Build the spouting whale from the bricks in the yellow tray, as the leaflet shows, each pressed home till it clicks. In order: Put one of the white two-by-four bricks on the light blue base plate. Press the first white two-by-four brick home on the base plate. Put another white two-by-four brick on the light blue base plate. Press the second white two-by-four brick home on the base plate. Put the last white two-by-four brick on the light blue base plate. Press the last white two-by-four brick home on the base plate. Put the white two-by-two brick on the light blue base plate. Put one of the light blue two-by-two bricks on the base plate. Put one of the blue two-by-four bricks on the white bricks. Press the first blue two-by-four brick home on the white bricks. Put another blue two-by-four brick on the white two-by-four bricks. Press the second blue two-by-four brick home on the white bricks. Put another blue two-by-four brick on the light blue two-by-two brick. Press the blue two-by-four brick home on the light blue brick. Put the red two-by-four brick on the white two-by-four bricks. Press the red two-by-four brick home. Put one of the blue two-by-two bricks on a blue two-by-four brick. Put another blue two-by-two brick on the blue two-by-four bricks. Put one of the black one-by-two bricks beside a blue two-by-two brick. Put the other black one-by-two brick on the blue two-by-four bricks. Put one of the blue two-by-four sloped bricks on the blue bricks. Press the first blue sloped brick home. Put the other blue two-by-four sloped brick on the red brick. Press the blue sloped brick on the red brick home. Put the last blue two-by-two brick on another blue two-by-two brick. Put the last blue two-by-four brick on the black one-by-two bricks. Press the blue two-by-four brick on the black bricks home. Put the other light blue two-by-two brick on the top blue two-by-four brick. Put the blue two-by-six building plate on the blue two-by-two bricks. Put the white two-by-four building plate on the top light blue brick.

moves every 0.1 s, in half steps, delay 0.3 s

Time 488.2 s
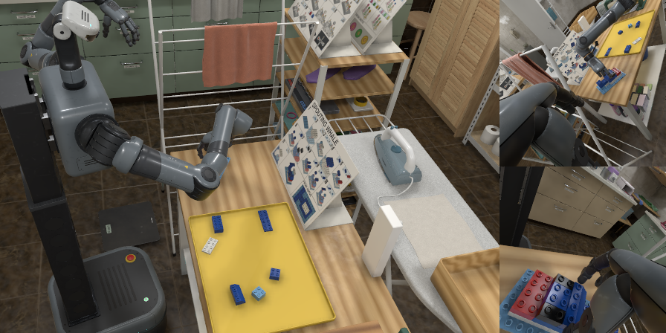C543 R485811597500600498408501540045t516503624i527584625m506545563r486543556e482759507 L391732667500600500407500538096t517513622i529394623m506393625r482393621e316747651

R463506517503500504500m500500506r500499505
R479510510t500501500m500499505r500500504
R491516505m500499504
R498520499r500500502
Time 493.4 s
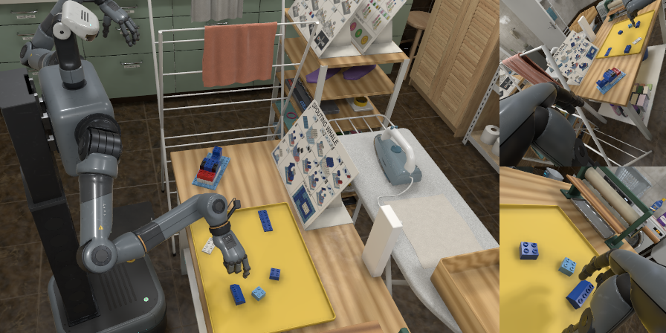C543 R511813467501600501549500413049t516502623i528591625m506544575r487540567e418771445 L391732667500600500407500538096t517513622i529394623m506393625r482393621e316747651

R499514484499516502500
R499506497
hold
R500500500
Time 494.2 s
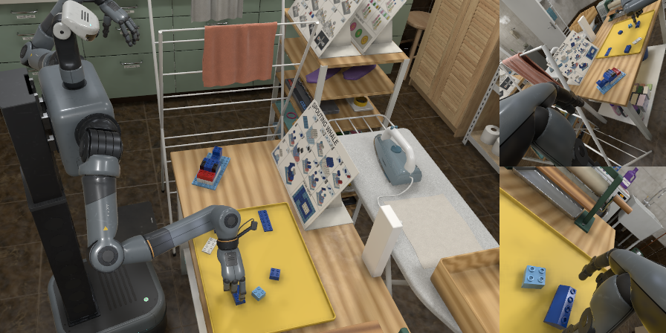C543 R512817456500600500522500402049t516502623i528591625m506544575r487540567e421774448 L391732667500600500407500538096t517513622i529394623m506393625r482393621e316747651

R502530501t500503500i499496500
R500524500t500505500i499494500
R500518500t500505500i499494500
R500512500t500505500i500499500
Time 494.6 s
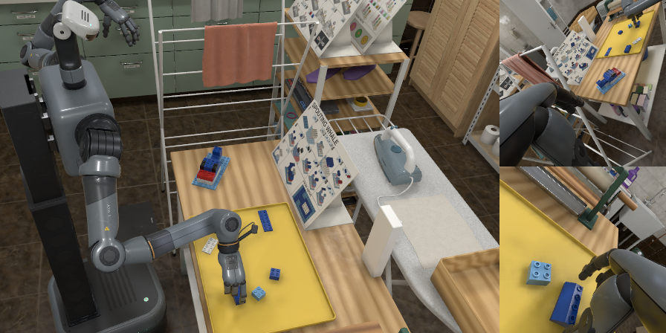C543 R512823456499600500522500402048t516502623i527590625m506544575r487540567e421776449 L392732667500600500407500538096t517513622i529394623m506393625r482393621e316747651

R500506500t500504500
Rt501500500i500498500
Rt501507500i499490500m500500499r500500499
Rt501514500i499483499m500500497r500500497
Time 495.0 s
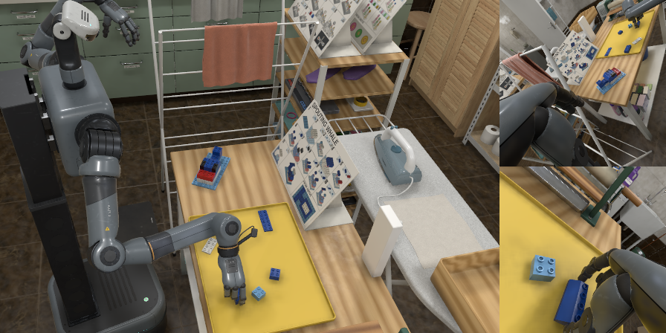C543 R512826457500600500522500402040t516508623i527586625m506544575r487540567e421776450 L391732667500600500407500538096t517513622i529394623m506393625r482393621e316747651

Rt501520499i499480498
R500496500m500500497r500500497
R500480500t502521498i499480497m500500497r500500497
R500460504500496500500m500500497r500500497e502488487
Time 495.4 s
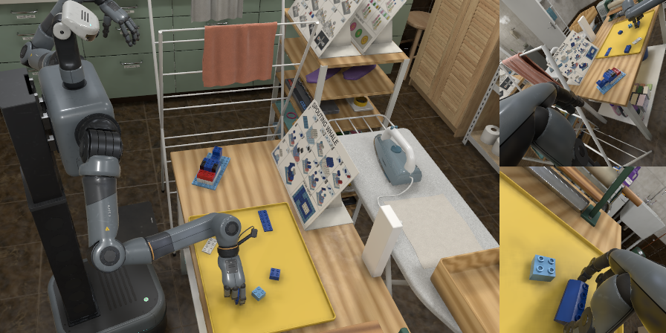C543 R512826456500600500522500402038t516509624i527582625m506544572r487540564e421776450 L391732667500600500407500538096t517513622i529394623m506393625r482393621e316747651

R496454522500480500500m500500497r500500497e493480479
R492458543500460500500e481474475
R489474555500450500500m500500497r500501497e477472475
R489488559500446500500
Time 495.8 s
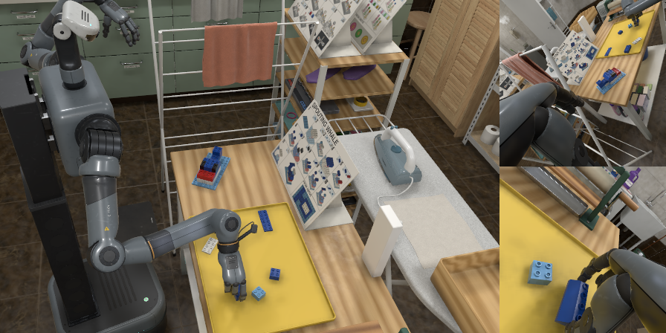C543 R512819459500600500529500404037t515509624i527582625m506544569r487540560e421774447 L392732667500600500407500538096t517513622i529394623m506393625r482393621e316747651

R489494559502444501500t504520498m500500497
R489494559502444501500m500501498r500501499
R489494559500446500500e486468478
R489494559501446498500e491466478
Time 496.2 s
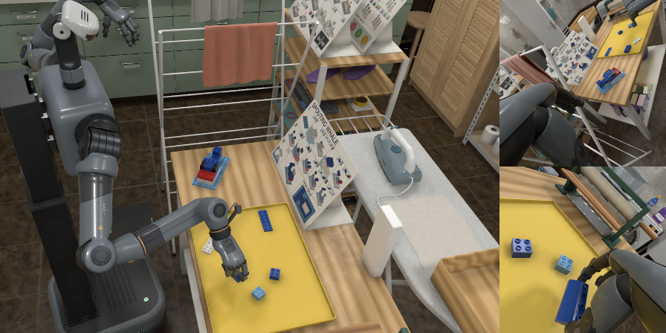C543 R509814473500600500568500427037t515509624i527582625m506544565r487541558e416768442 L391732667500600500407500538096t517513622i529394623m506393625r482393621e316747651

R489492559503446499500
R487492558502446501500
R488494556502444501500
R487494558502444501500
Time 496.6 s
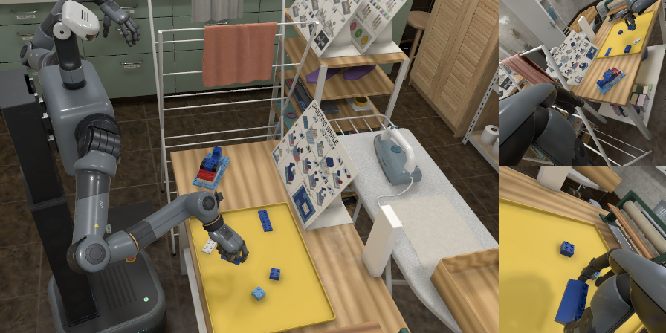C543 R507813485500600499590500456038t516509624i527582625m506545564r487542557e414761438 L391732667500600500407500538096t517513622i529394623m506393625r482393621e316747651

R487494558502446501500e514464485
R488494556502446501500e521462486
R488494556503446499500e524462487
R489492559503446499500
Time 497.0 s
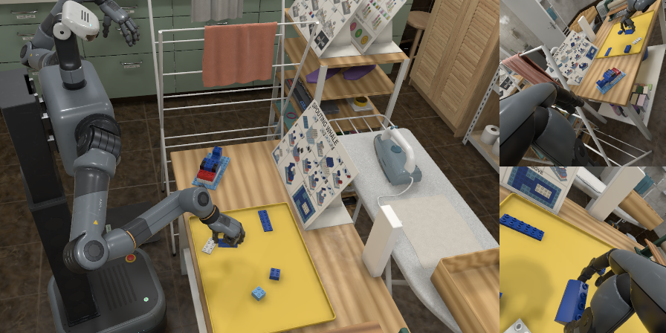C543 R504812498500600499600500497038t516509624i527582625m506545564r487542557e415754435 L391732667500600500407500538096t517513622i529394623m506393625r482393621e316747651

R487492558500446500500
R487492558500446500500
R487494558502444501500
R490494557502444501500
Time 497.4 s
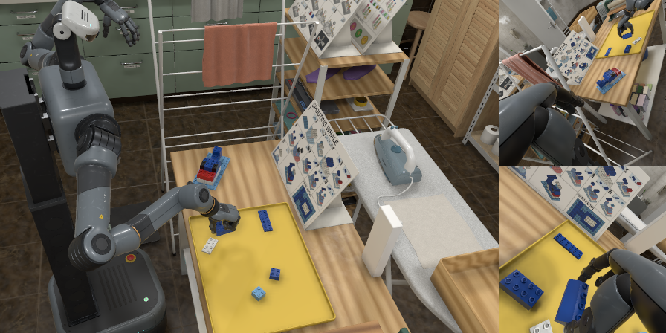C543 R501810511500600499592500539038t516509624i527582625m506545564r487542557e423746432 L391732667500600500407500538096t517513622i529394623m506393625r482393621e316747651

R490492557502446501500
R487492558502446501500
R487492558502446501500
R487492558502446501500
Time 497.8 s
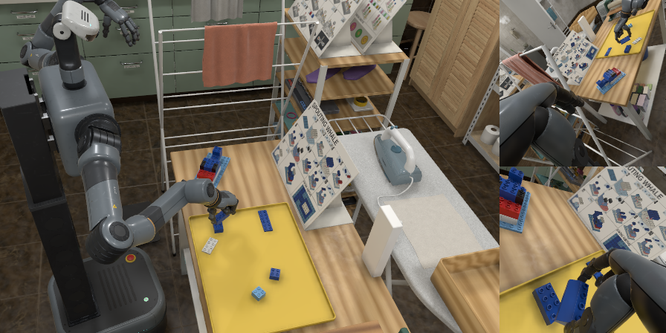C543 R498809524500600499568501573038t516509624i527582625m506545564r487542557e436735433 L391732667500600500407500538096t517513622i529394623m506393625r482393621e316747651

R488492556502446501500
R490492557502446501500
R487492558500446500500
R484492559499444502500
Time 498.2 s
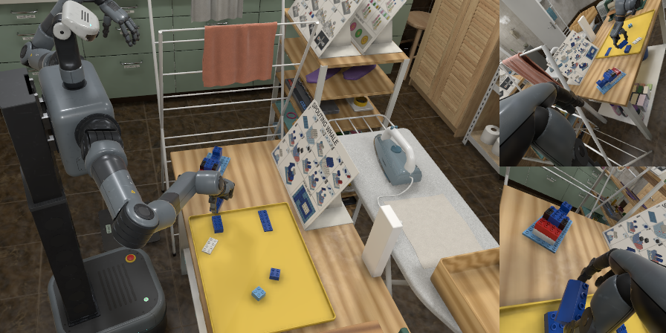C543 R495808537500600499532501595038t516509624i527582625m506545564r487542557e450728439 L391732667500600500407500538096t517513622i529394623m506393625r482393621e316747651

R484492559501444503500
R483492561502444501500
R481494560500444500500
R482496558500446500500
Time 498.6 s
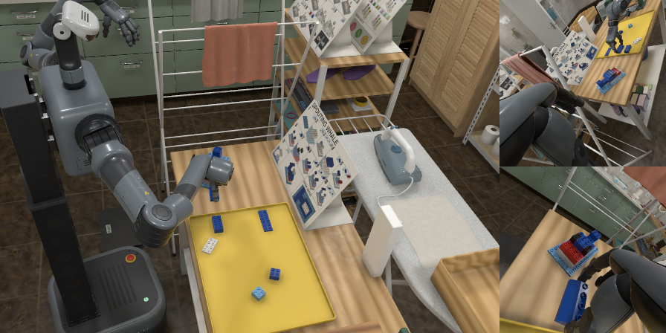C543 R491806551500600500485500599038t516509624i527582625m506545564r487542557e461739447 L392732667500600500407500538096t517513622i529394623m506393625r482393621e316747651

R485496557500446500500
R483498556500446500500
R482498558500446500500
R482498558500446500500
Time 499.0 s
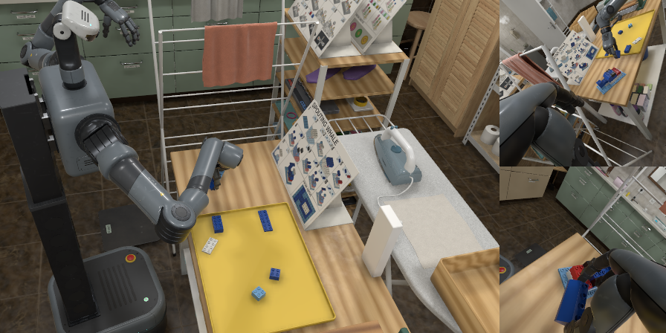C543 R488805562500600499450501586038t516509624i527582625m506545564r487542557e471749461 L391732667500600500407500538096t517513622i529394623m506393625r482393621e316747651

R481500557500446500500
R482504554500448500500
R486512542500460500500
R490516529500474500500
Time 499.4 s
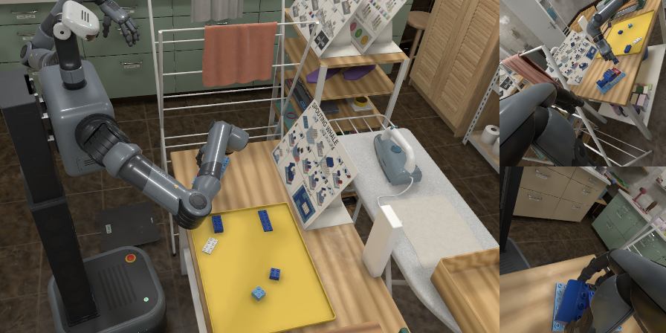C543 R484805575500600499419500558038t516509624i527582625m506545564r487542557e479755480 L392732667500600500407500538096t517513622i529394623m506393625r482393621e316747651

R496512513500486500500
hold
hold
hold
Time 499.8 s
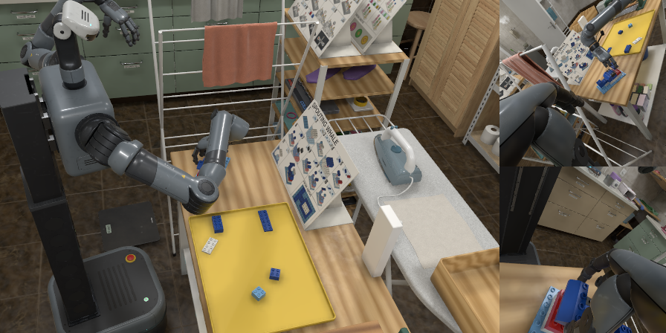C543 R482808582500600499408500538038t516509624i527582625m506545564r487542557e482757492 L391732667500600500407500538096t517513622i529394623m506393625r482393621e316747651

R500504500501504498500t505520498m500500499r500501499
R499510502501506498500
R497516501
R499522502
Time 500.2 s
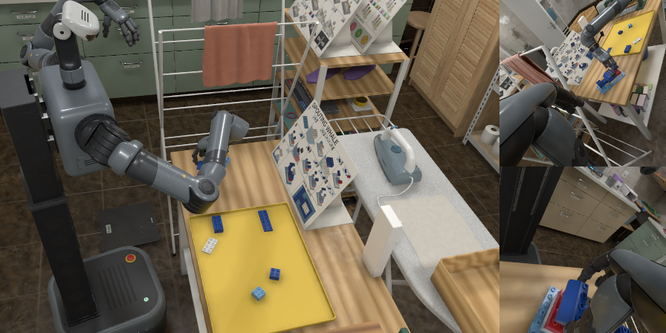C543 R482809582501600499408501540038t517509624i527582625m506545564r486543556e482757492 L391732667500600500407500538096t517513622i529394623m506393625r482393621e316747651

R501520503
R502516505
R501512503t502521498
R500510500
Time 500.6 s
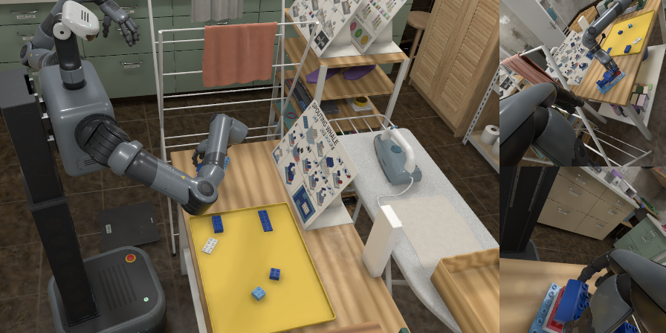C543 R481812583501600500409501540038t518509624i527582625m506545563r486543556e481759492 L392732667500600500407500538096t517513622i529394623m506393625r482393621e316747651

R500508500
R500508500
R500512500
R500516500
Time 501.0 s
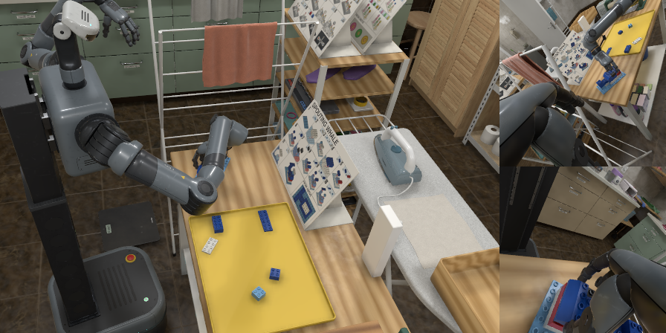C543 R482814583501600500409501540038t517509624i527582625m506545563r486543556e481759493 L391732667500600500407500538096t517513622i529394623m506393625r482393621e316747651

hold
hold
hold
R500506500t502523498i498479497
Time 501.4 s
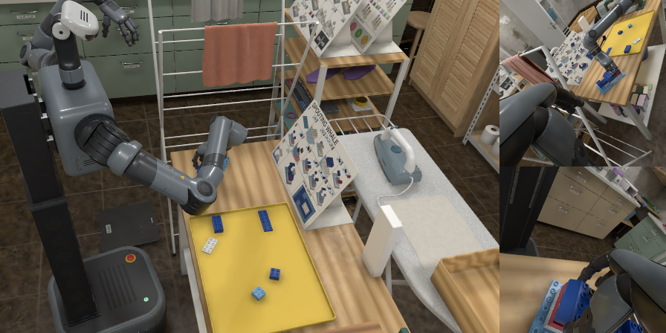C543 R482815583501600500409501540038t517508624i527582625m506545563r486543556e480760493 L391732667500600500407500538096t517513622i529394623m506393625r482393621e316747651

R500498500t502524497
R502498501
R502498501500498500500
R500500500
R500504500
R500506500
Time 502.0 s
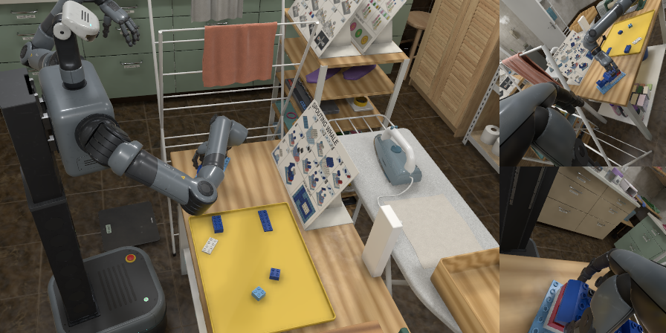C543 R482814583501600499408501540038t516509624i527582625m506545563r486543556e481760493 L392732667500600500407500538096t517513622i529394623m506393625r482393621e316747651

R500510500
R500514500
R500516500
hold
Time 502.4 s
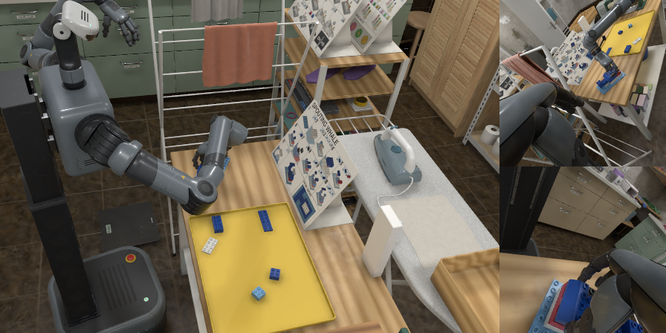C543 R482815583501600500408501540038t516509624i527582625m506545563r486543556e481760493 L391732667500600500407500538096t517513622i529394623m506393625r482393621e316747651

hold
hold
R501508498t502511500i499489499
R501500498t499500500i500499500
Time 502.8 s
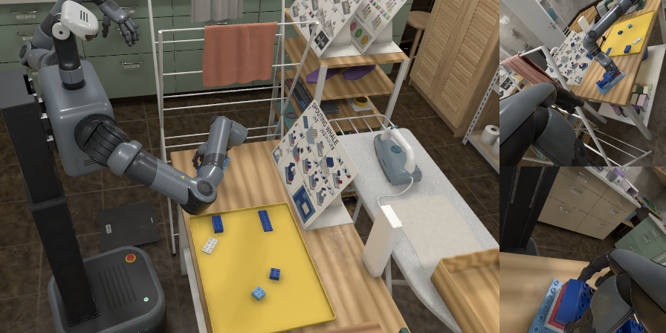C543 R482815584501600500408501540038t516509623i527582625m506545563r486543556e480760494 L391732667500600500407500538096t517513622i529394623m506393625r482393621e316747651

R501498498t500499500i500501500
R501496498t500499500i500501500
R501486498t500498500i500501500
R498476499t500498500i500502500
R495470502502498501500t500497500i500503500
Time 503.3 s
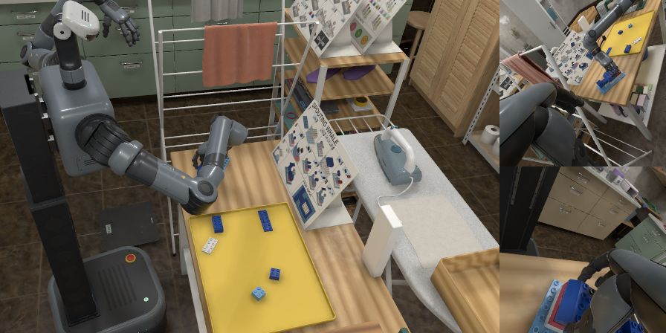C543 R482814583501600499408501540042t516506623i527584625m506545563r486543556e481760493 L392732667500600500407500538096t517513622i529394623m506393625r482393621e316747651

R485472504501498503500t501499500i501504500m500499504r500499503
R465482507500500504500i500502500m500499507r500499505
R449492508502500505500t501500500m500498507r500499505
R457504506m500500506r500499505
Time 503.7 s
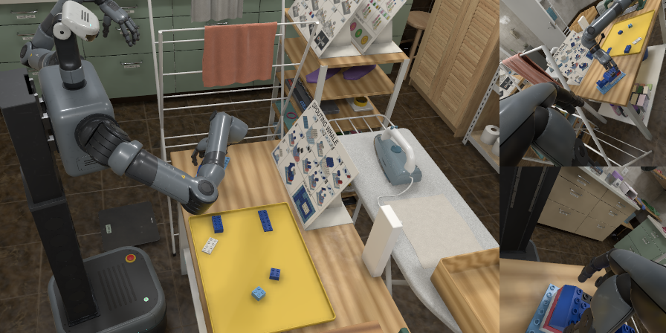C543 R480809584500600500408500539045t516504623i527587625m506544564r486543557e481758493 L391732667500600500407500538096t517513622i529394623m506393625r482393621e316747651

R476512504501500503500m500501505r500499505
R490516502r500499504
R500518500r500499503
R503522499m500500501
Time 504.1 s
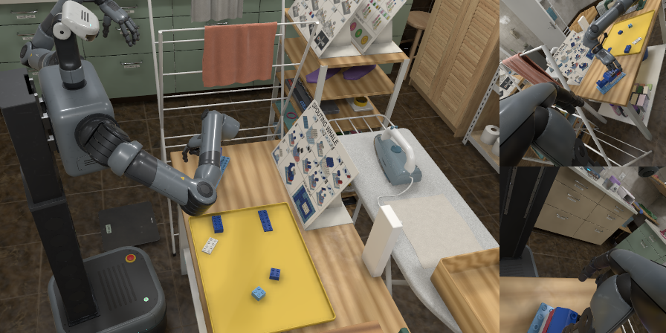C543 R472809585498600501408497539045t517504623i527588625m506543573r487541564e480760492 L391732667500600500407500538096t517513622i529394623m506393625r482393621e316747651

R504526500
R505534498
R505536498
R507536499
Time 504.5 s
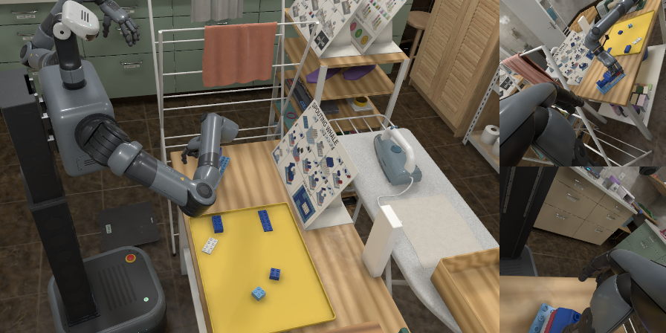C543 R472812585498600501408498539046t518504623i527588625m506544575r487540567e479761493 L391732667500600500407500538096t517513622i529394623m506393625r482393621e316747651

R508534497
Rt498501501
Rt497501501
R506530496
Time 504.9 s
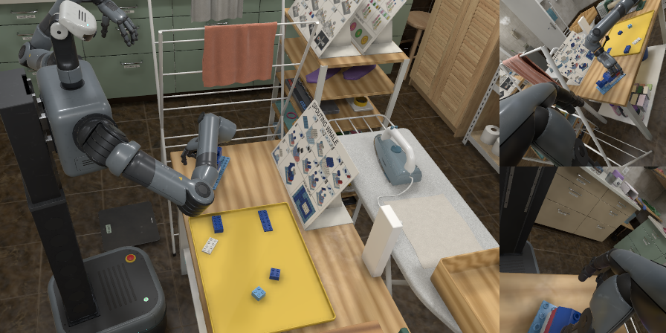C543 R472813586502600500408501540046t518504623i527588625m506544575r487540567e479761493 L390732667500600500407500538096t517513622i529394623m506393625r482393621e316747651

R504510496e500500496
R502486496t498503500i500497500
R505468494502502510500t500508500i499491500
R511460483502506505500t501510500i499488500
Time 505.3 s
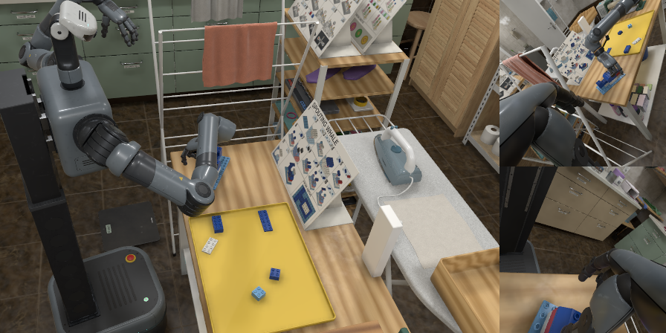C543 R472813585501600500408501540045t517505624i527588625m506544575r487540567e480761493 L391732667500600500407500538096t517513622i529394623m506393625r482393621e316747651

R528470453501518503500t501509500i500495500
R545486426499528502500t500502500i499495500
R557500417500534500500t499500500
R560506414500536500500t500501500
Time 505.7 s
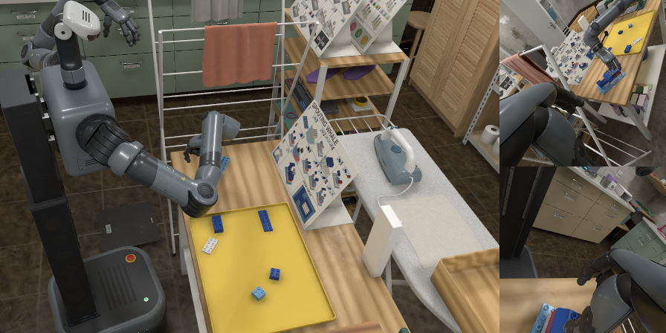C543 R475806581498600501411498546030t517514624i526578625m506544575r487540567e480758486 L391732667500600500407500538096t517513622i529394623m506393625r482393621e316747651

R559508413499534502500t500503500
R557508417497534501500t501504499i500495499
R557508417498534499500t500502500i500501500e469460436
R558508415498534499500i500501500e468456439
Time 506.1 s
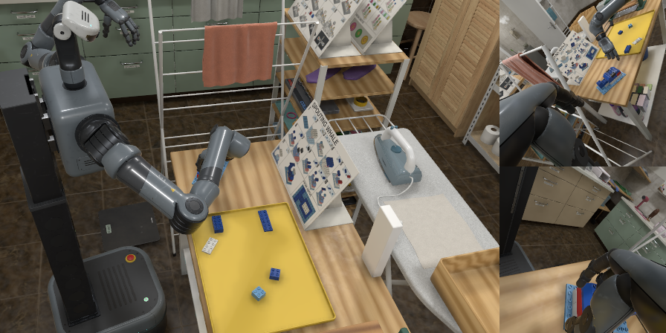C543 R488806561498600501426497568027t517516624i526575625m506544575r487540567e474752466 L392732667500600500407500538096t517513622i529394623m506393625r482393621e316747651

R558508415498534499500e468460448
R558508415498534499500e469462455
R558508415498534499500e471466463
R558508415498536499500e473468469
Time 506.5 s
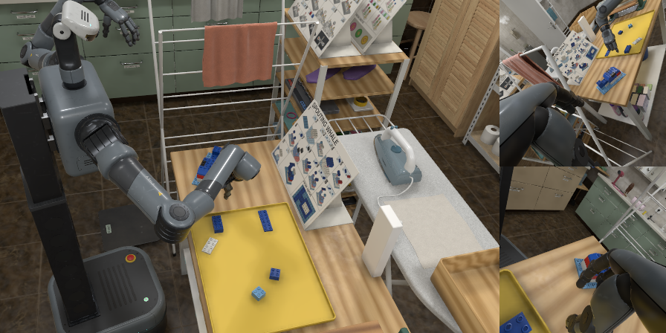C543 R502808540498600501450499586025t517518624i526575625m506544575r487540567e466744453 L392732667500600500407500538096t517513622i529394623m506393625r482393621e316747651

R558508415500536500500e474466471
R558508415500534500500
R558508415498534499500
R556508414498534499500
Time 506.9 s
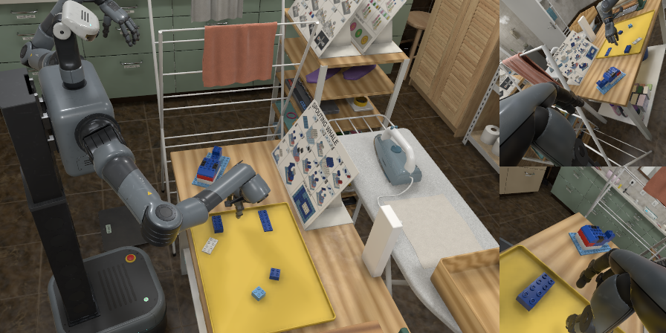C543 R515810521499600501475499597025t517518624i526575625m506544575r487540567e460736446 L391732667500600500407500538096t517513622i529394623m506393625r482393621e316747651

R556508414498534499500
R558506415498534499500
R558506415498536499500e496494496
R558508415498536499500e498500499
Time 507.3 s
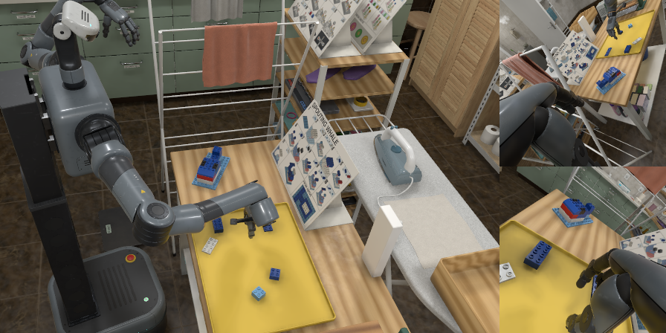C543 R527811502499600501501499600025t517518624i526575625m506544575r487540567e457732443 L391732667500600500407500538096t517513622i529394623m506393625r482393621e316747651

R557510417498534499500e501506503
R552514421498532499500e508512506
R539520439498524499500
R526520461498516499500
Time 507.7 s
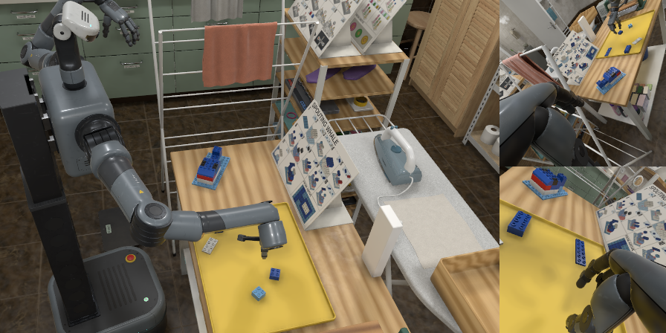C543 R539812486499600500525500597025t517518624i526575625m506544575r487540567e456733443 L392732667500600500407500538096t517513622i529394623m506393625r482393621e316747651

R512512484
hold
R500500500
hold
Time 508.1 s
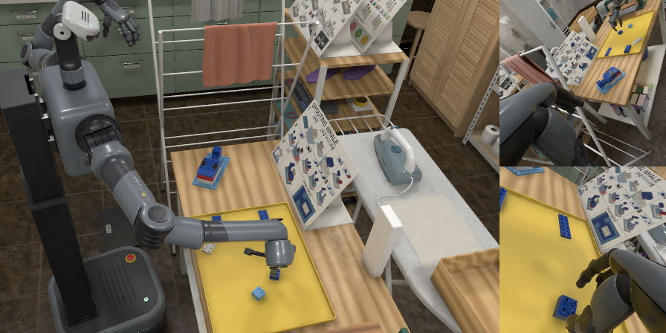C543 R545816476499600500537500593025t517518624i526575625m506544575r487540567e458736444 L392732667500600500407500538096t517513622i529394623m506393625r482393621e316747651

R499502502
R497510501
R497520501501498498500
R497526501
R500528500t500503500i500498500
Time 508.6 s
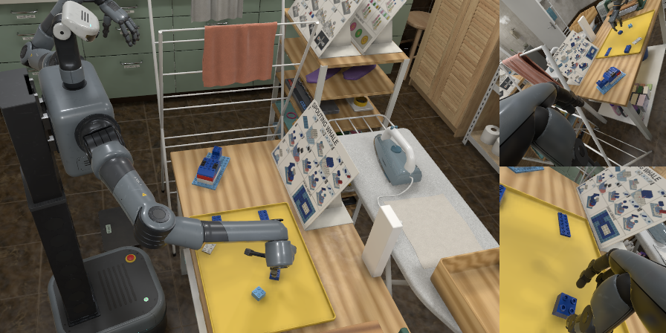C543 R545817476500600500537501593025t517518624i526575625m506544575r487540567e458737444 L392732667500600500407500538096t517513622i529394623m506393625r482393621e316747651

R500526500t500505500i500496500
R500520500t500505500i500496500
R500512500t500505500i500496500
Rt500504500i500496500
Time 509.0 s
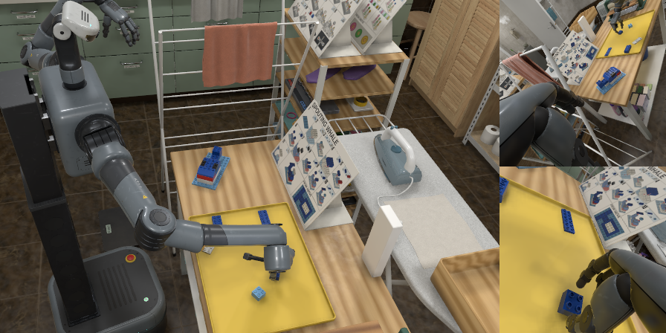C543 R545822476500600500536500593023t517519624i526573625m506544575r487540567e458741445 L391732667500600500407500538096t517513622i529394623m506393625r482393621e316747651

Rt500504500i500496500
Rt500503499i500498499
Rt501510498i499491498m500500498r500500498
Rt502517495i499484495m500500497r500500497
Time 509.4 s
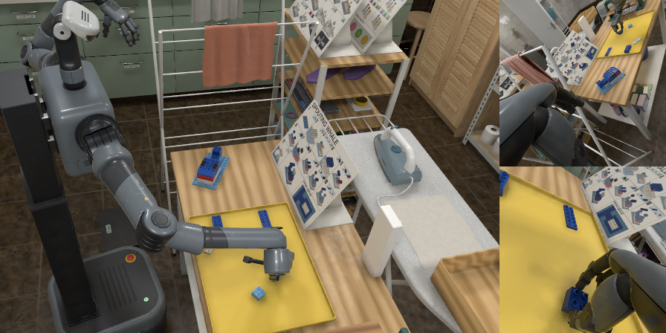C543 R545825476500600500536500593016t517524624i526569625m506544575r487540567e458742446 L391732667500600500407500538096t517513622i529394623m506393625r482393621e316747651

Rt502519495i498482495m500500497r500500497
Rt503519495i499481494m500500497r500500497
R500498500m500500497r500500497
R500478500m500500497r500500497
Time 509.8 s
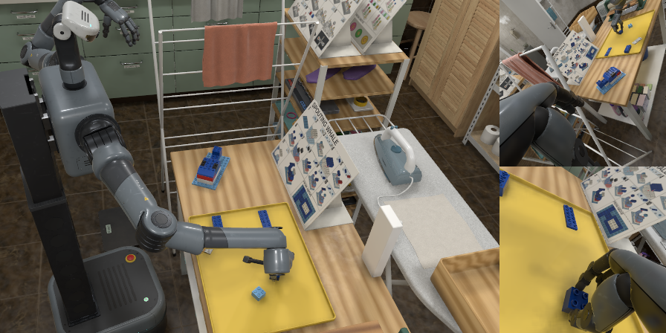C543 R545825476500600500536500593013t516526623i525568625m506544573r487540564e458742446 L392732667500600500407500538096t517513622i529394623m506393625r482393621e316747651

R497458505m500500497r500500497
R485452535
R472458571500502500500m500500497r500501497
R464470591e492452489
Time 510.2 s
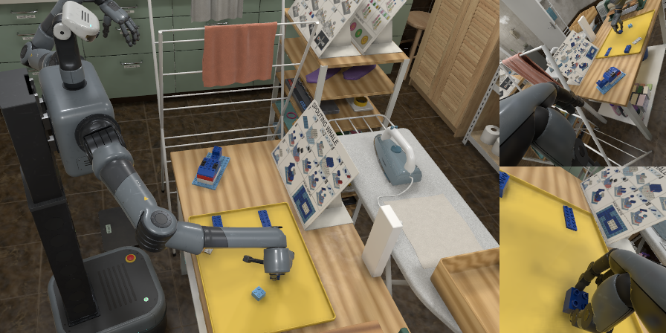C543 R545820477501600500536500593013t515526623i525567625m506544568r487540560e457739444 L392732667500600500407500538096t517513622i529394623m506393625r482393621e316747651

R460484599502502501500t505519495m500500497e499462497
R462488599502502501500m500501498r500501499
R462492599502502501500
R462490599500502500500
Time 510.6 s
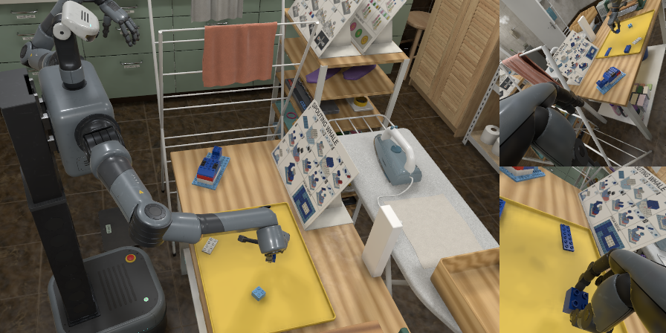C543 R538813492501600499537500593013t515526623i525567625m506544566r487541557e456729442 L391732667500600500407500538096t517513622i529394623m506393625r482393621e315747651

R461488601500502500500
R459488600
R459490600503502499500
R459490600503504499500
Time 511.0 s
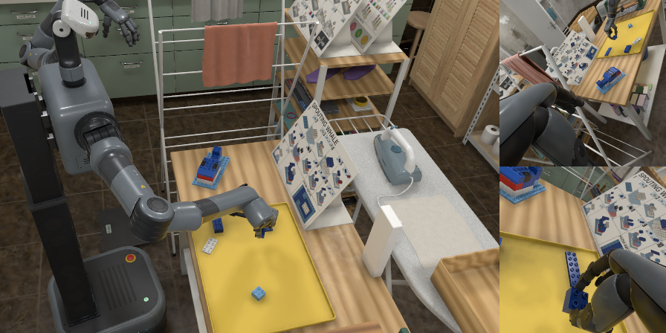C543 R530811514500600499539501592013t516526623i525567625m506545564r487542557e458728443 L392732667500600500407500538096t517513622i529394623m506393625r482393621e315746650

R459490600
R462490599500502500500
R460490599500502500500
R459490600500502500500
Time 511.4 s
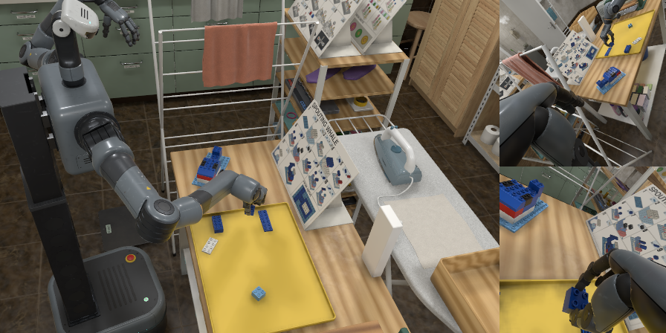C543 R520809539500600500541500591013t516526623i525567625m506545564r487542557e461736447 L391732667500600500407500538096t517513622i529394623m506393625r482393621e315746650

R460490599500502500500
R460490599501502498500e530558557
R460490599501502498500e532554567
R459490600500502500500e528550574
